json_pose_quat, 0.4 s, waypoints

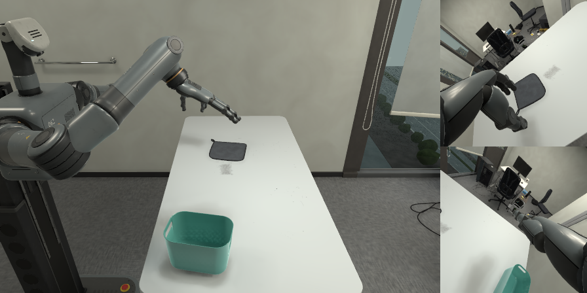R 595 -93 349, 0 0 -100, 100 0 0, 27, tips 58 103 74, 33 141 99, 6 153 101, -22 144 97. L 523 371 215, 0 0 -100, -100 6 0, 66, tips 17 -4 124, 27 -86 125, 6 -87 125, -16 -87 121. Camera 658 -917 711, -1 88 -47, 100 1 -1
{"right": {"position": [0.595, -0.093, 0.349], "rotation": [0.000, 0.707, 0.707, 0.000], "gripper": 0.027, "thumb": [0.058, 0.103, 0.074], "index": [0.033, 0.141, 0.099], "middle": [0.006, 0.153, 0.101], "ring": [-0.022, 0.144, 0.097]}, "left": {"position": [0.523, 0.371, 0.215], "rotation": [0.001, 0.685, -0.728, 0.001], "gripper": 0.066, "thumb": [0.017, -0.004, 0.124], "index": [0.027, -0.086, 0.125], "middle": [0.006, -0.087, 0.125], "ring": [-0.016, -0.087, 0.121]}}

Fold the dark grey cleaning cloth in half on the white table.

{"right": {"position": [0.594, -0.093, 0.349], "gripper": 0.028, "index": [0.033, 0.142, 0.099], "middle": [0.006, 0.152, 0.102]}, "left": {"position": [0.577, 0.364, 0.124], "rotation": [0.000, 0.659, -0.752, 0.009], "gripper": 0.044, "thumb": [0.017, -0.016, 0.124], "index": [0.027, -0.076, 0.125], "middle": [0.006, -0.077, 0.125], "ring": [-0.016, -0.076, 0.121]}}
